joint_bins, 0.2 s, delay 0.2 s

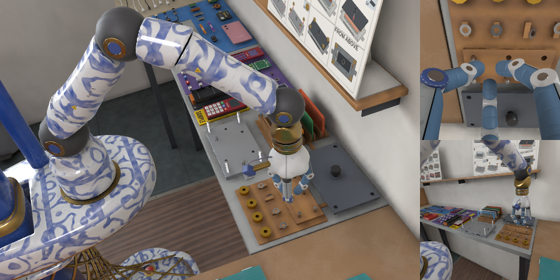R joints 34 37 0 90 -1 52 -88, 481 -289 927, 0 -1 -100, 58 81 -1, 16, tips 0 -16 147, 14 8 147, -14 8 147. Torso joints 541. Base. Camera 189 -841 1695, 18 72 -68, 91 -38 -17

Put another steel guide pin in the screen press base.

129 132 128 126 128 126 128 28 128 128 128 128 128 128 128 128 128 128 128 128 128
